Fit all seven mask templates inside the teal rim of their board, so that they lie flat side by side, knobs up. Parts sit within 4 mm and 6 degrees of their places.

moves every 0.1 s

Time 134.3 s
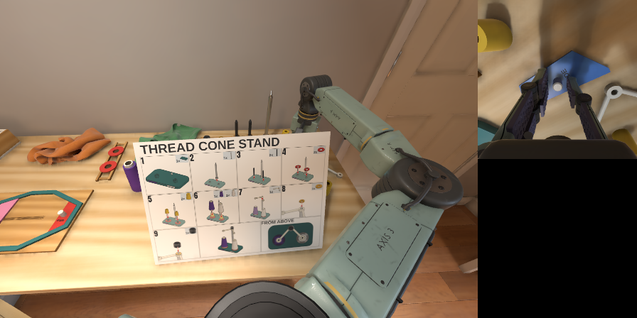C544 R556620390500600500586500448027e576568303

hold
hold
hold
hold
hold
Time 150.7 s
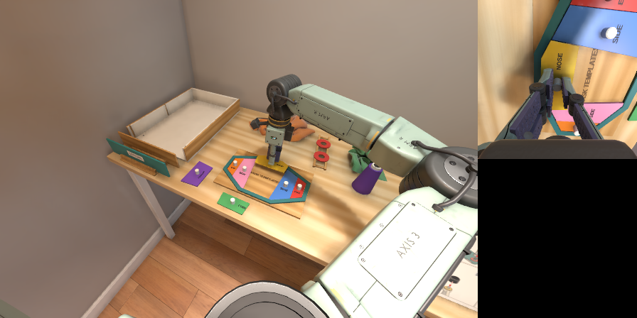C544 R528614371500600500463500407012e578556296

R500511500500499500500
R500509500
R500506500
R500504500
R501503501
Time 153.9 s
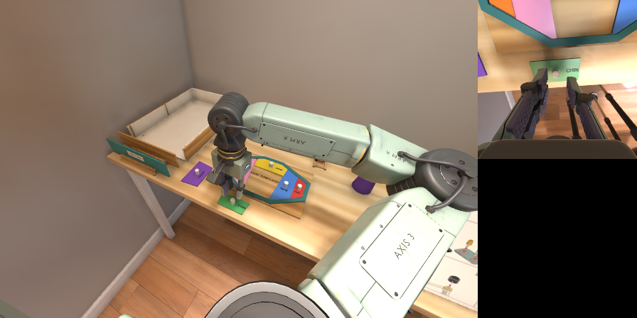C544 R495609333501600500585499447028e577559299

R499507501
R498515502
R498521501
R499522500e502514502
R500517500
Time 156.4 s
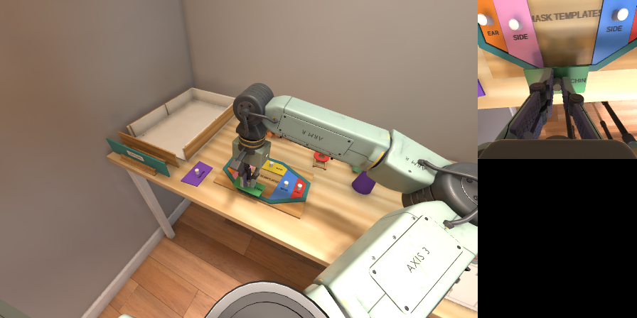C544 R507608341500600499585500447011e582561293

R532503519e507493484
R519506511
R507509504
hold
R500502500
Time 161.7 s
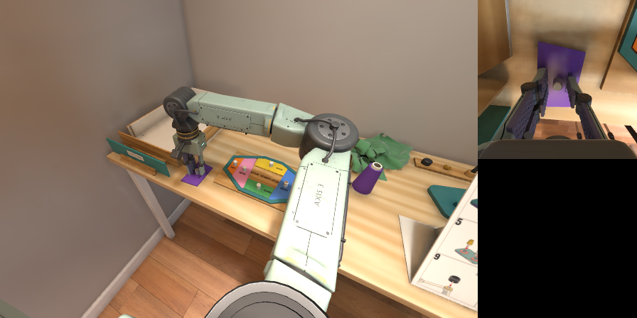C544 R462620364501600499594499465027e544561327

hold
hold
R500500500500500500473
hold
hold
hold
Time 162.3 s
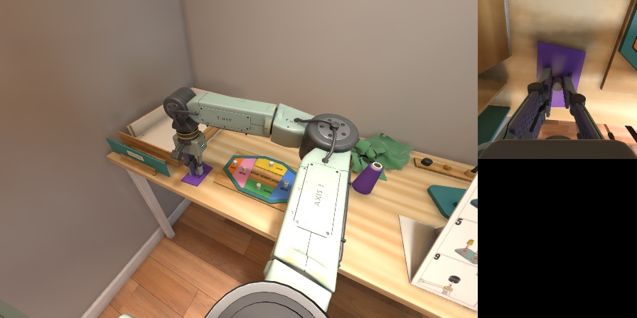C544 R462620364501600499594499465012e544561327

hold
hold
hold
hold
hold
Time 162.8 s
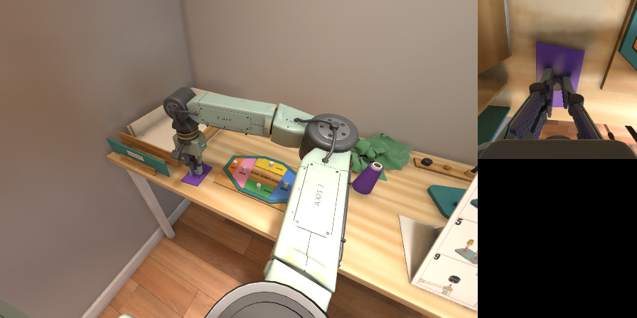C544 R462620364501600499594499465011e544561327

hold
R500496501
R501491500
R507484499500505500500
R517477499500513500500
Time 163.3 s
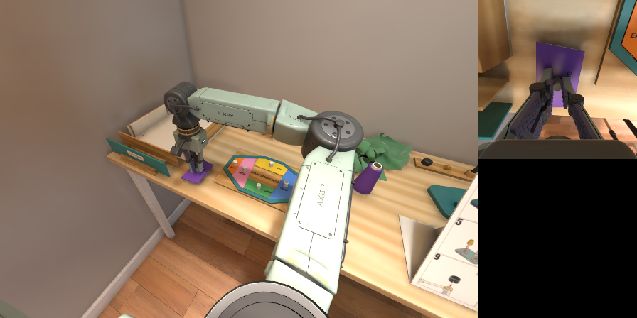C544 R464615364501600499591499460011e545559326

R530476498500523500500
R543482496500533500500
R551489495500538500500
R554494495500540500500
R554497495499541499500
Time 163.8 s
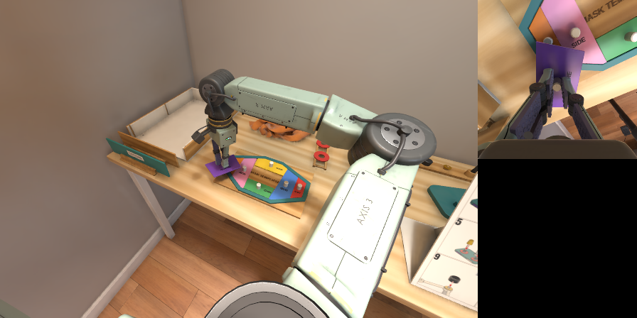C544 R489607362500600500547500412011e562552313

R554499495499541499500
R552501495500539500500
R552501495500539500500
R548501495500536499500
R539503496499529499500
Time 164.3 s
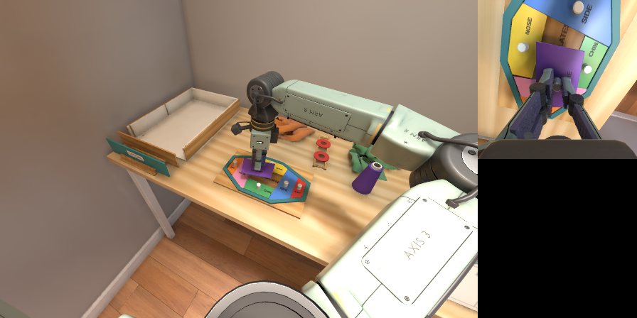C544 R517608359500600500478500402011e577549294

R526505498499520499500
R513507499500510500500
R503506500
R500503500
R500501500
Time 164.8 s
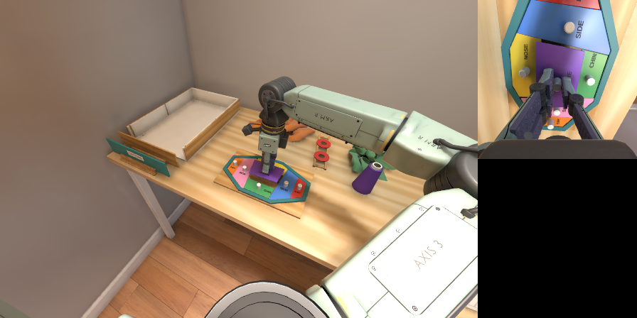C544 R522611359500600499465499406011e580549290

hold
hold
R500506500500501500500
R499511499500502500500
R499513499
R500511500
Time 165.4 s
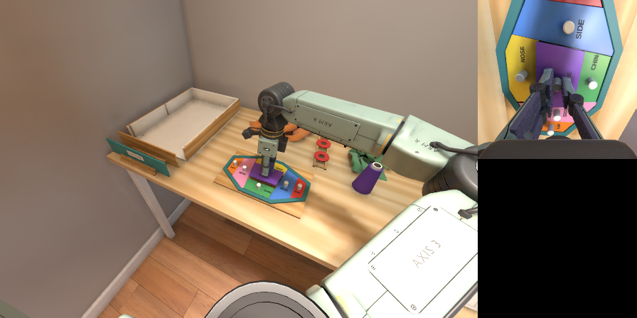C544 R522614358500600499463499407011e580550290

R500509500
R500507500
R500504500
R500503499
hold
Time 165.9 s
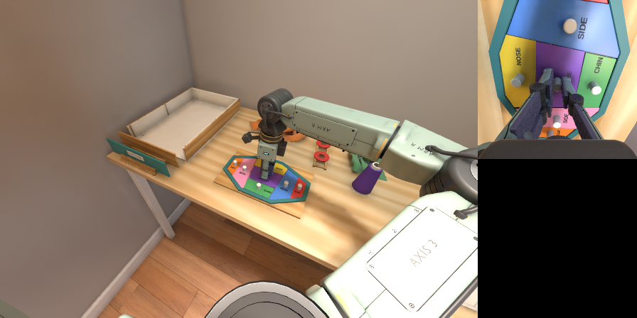C544 R522618358500600499463499407011e581552290

R500501500
hold
hold
R500500500500500499527
hold
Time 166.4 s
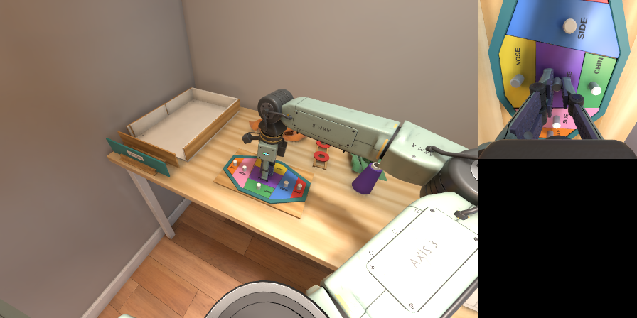C544 R522618358500600500463500407012e581552290

hold
hold
hold
hold
R500499500
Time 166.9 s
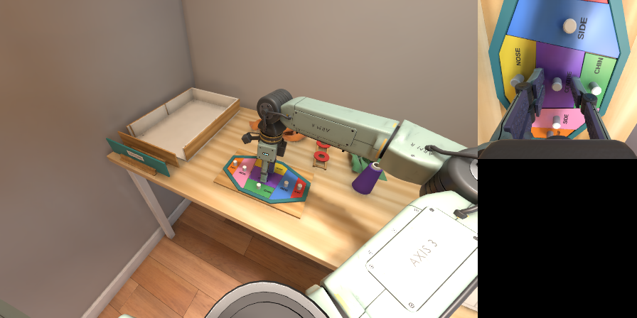C544 R522618358501600500463500407038e580552290

R500494500
R500487500
R500475497
R499464492
R497458483e502489488
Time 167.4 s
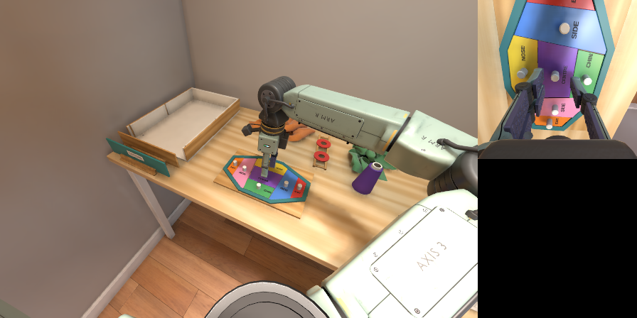C544 R522608357501600500463500407038e580547288

R496457476e505496487
R496466475e505496487
R496473476e503491486
R498483483
R499490490
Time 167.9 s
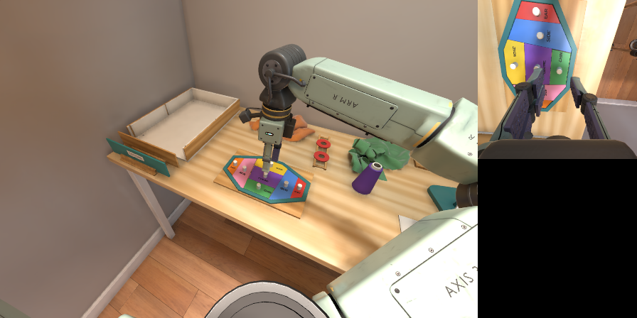C544 R520591345501600500463501407038e582543281

R499496495
hold
hold
hold
hold
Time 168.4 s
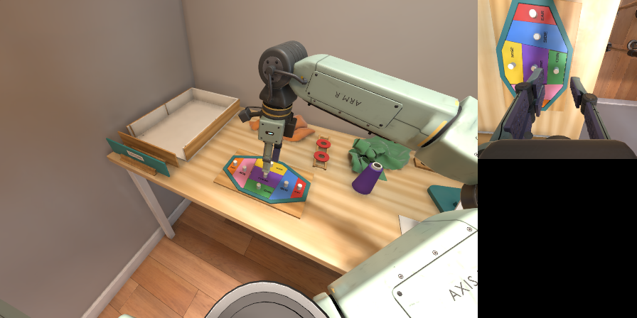C544 R520589343501600500463500407038e582542280

hold
hold
hold
hold
hold
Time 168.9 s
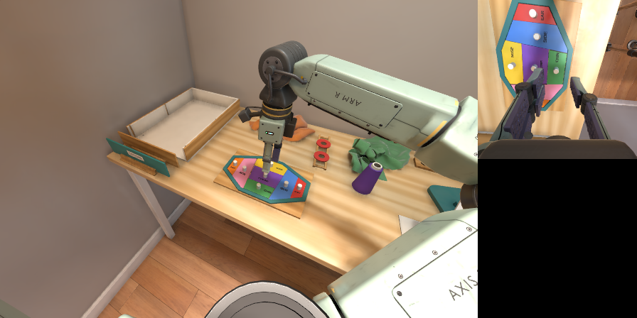C544 R519589343501600499463500407038e582542280

done
